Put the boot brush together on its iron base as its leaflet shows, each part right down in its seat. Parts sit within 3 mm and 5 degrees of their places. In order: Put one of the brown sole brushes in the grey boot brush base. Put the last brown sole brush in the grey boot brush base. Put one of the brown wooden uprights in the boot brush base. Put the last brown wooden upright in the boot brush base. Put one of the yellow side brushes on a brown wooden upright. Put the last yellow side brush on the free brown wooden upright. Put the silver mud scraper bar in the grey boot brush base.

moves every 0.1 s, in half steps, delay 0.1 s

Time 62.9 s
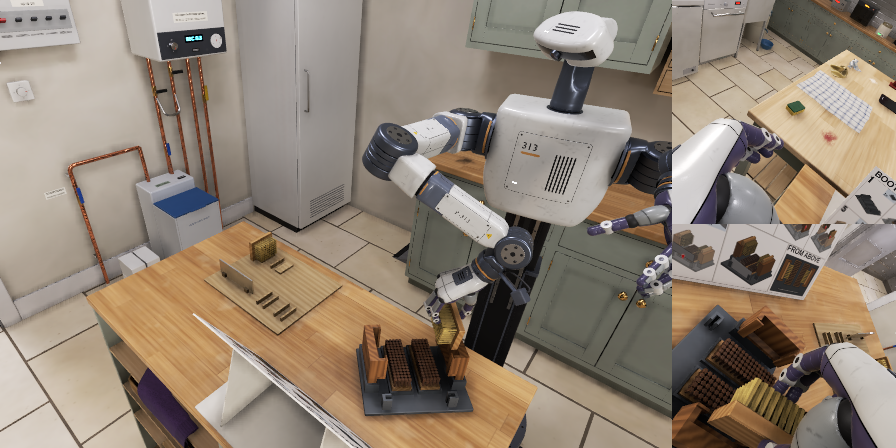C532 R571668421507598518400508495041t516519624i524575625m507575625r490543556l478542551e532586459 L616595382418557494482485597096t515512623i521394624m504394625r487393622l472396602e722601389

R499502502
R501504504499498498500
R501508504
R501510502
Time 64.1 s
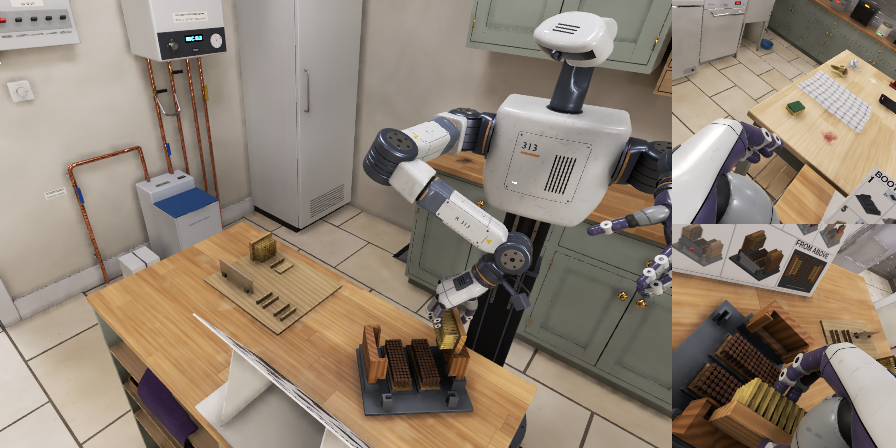C532 R572672421508598517401510494041t516519624i524575625m507575625r490543556l478542551e532589459 L616595382418557494482485597096t515512623i521394624m504394625r487393622l472396602e722601389

R500502494494500498500
R501504502490500499500
R500506508488500499500
R499506510488500499500t501523494i499489498m499488497
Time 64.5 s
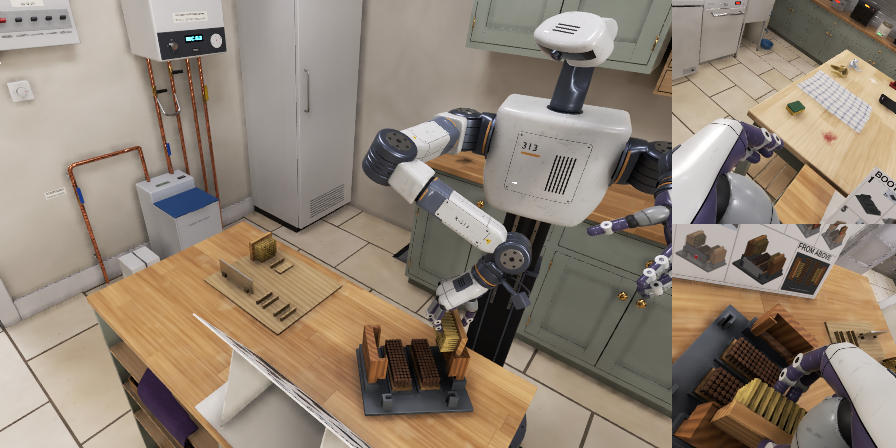C532 R572673420509599511401510493041t516519624i524575625m507575625r490543556l478542551e531589459 L616595382418557494482485597096t515512623i521394624m504394625r487393622l472396602e722601389

R500506508488500499500
R500506508490500499500
R500508506492500500500
R500510506492500500500
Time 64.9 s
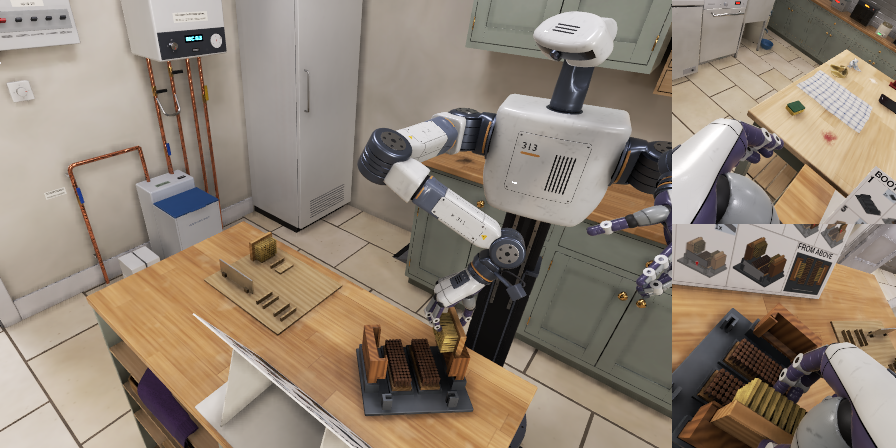C532 R572674421510599505401510493041t515519624i524575625m506575625r490543556l478542551e530590461 L616595382418557494482485597096t515512623i521394624m504394625r487393622l472396602e722601389

R500512506494500500500
R498512506494500500500
R499512504
R499510502e500502500
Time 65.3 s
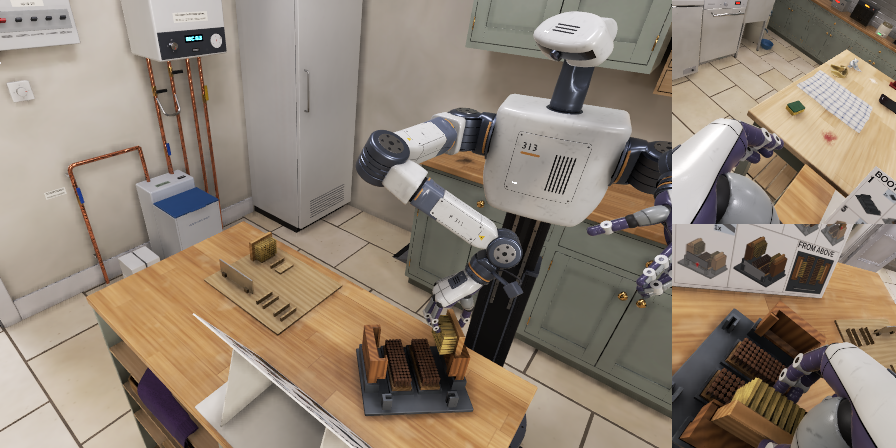C532 R572676422510600500401510492041t515519624i524575625m506575625r490543556l478542551e529591462 L616595382418557494482485597096t515512623i521394624m504394625r487393622l472396602e722601389

R499510502e503498497
R500510500
R500512500
R500512500
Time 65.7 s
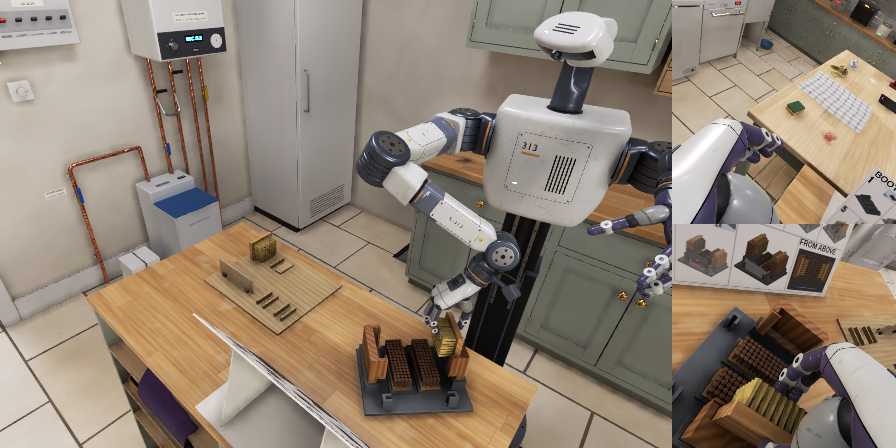C532 R572679422510600500401510492041t515519624i524575625m506575625r490543556l478542551e529592462 L616595382418557494482485597096t515512623i521394624m504394625r487393622l472396602e722601389

R500512500
R500512500
R500512500
R500510500
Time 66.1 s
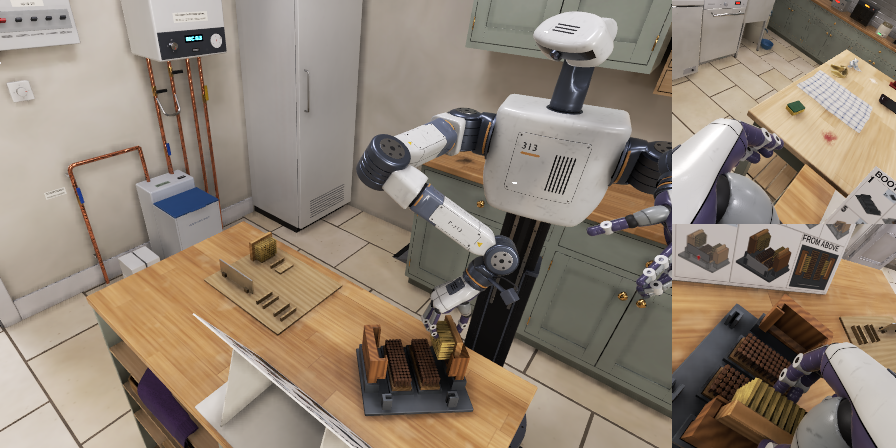C532 R571682422510600500401510492041t515519624i524575625m506575625r490543556l478542551e529594461 L616595382418557494482485597096t515512623i521394624m504394625r487393622l472396602e722601389

R500510500
R499512502
R499512502
R500512500
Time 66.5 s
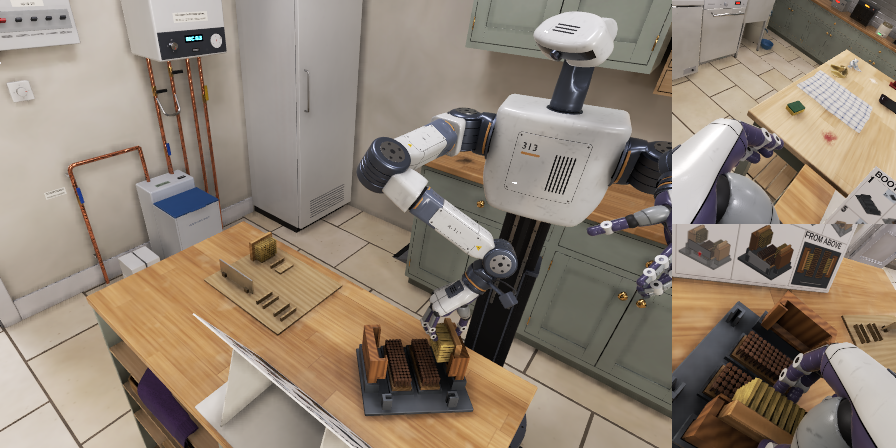C532 R571684422510600500401510492041t516519624i524575625m506575625r490543556l478542551e530596461 L616595382418557494482485597096t515512623i521394624m504394625r487393622l472396602e722601389

R500512500
R500512500
R500512500
R500512500
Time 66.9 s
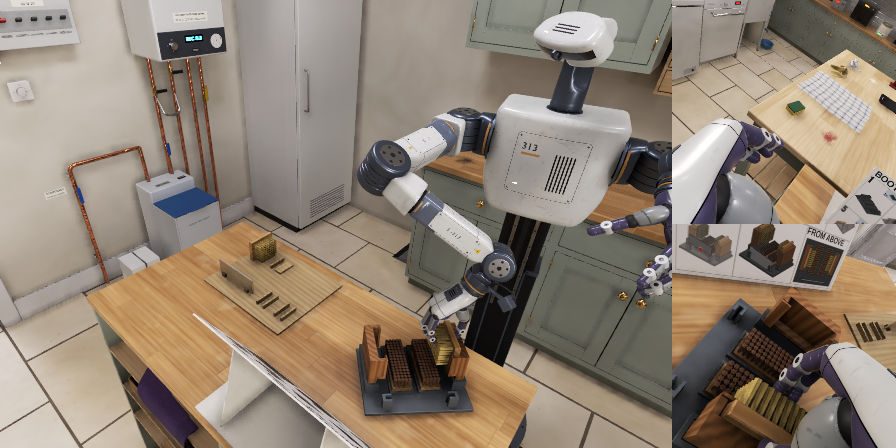C532 R571686422510600500401510492040t515519624i524575625m506575625r490543556l478542551e530597461 L616595382418557494482485597096t515512623i521394624m504394625r487393622l472396602e722601389

R500500500
hold
hold
hold
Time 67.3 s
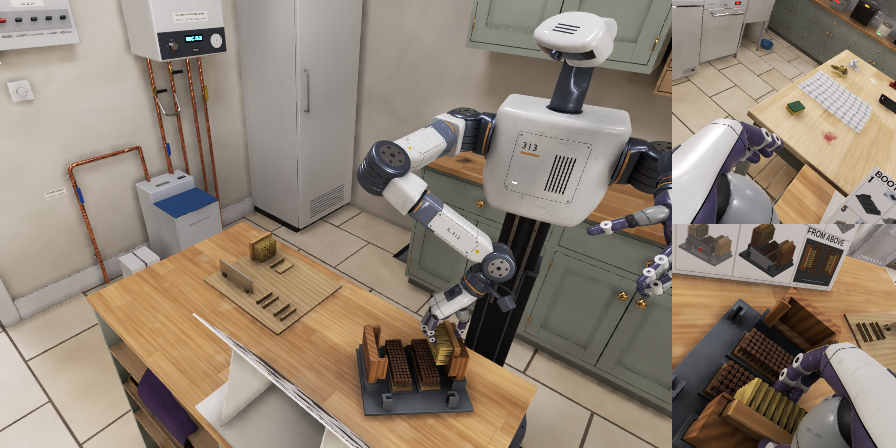C532 R571686422510600500401510492040t515519624i524575625m506575625r490543556l478542551e530597461 L616595382418557494482485597096t515512623i521394624m504394625r487393622l472396602e722601389

hold
hold
R508498500498500506500
R512498501499500510500
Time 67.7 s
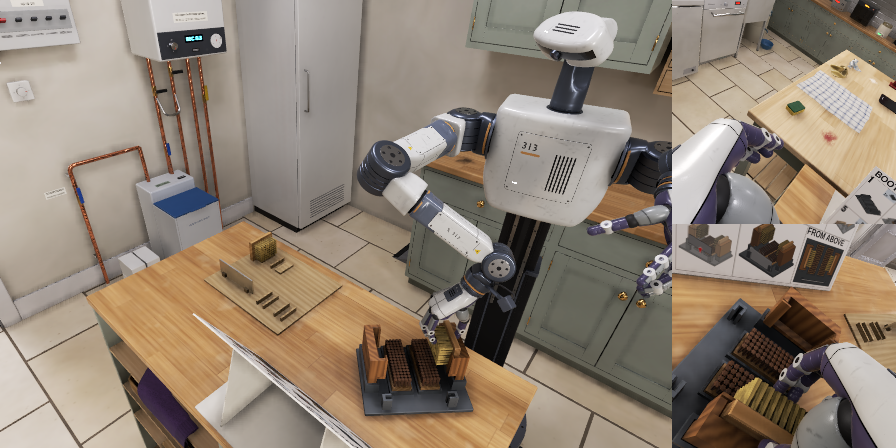C532 R571686422509600500401509492040t515519624i524575625m506575625r490543556l478542551e530597461 L616595382418557494482485597096t515512623i521394624m504394625r487393622l472396602e722601389

R506498500499500504500
R496500499500500494500
hold
R496500501
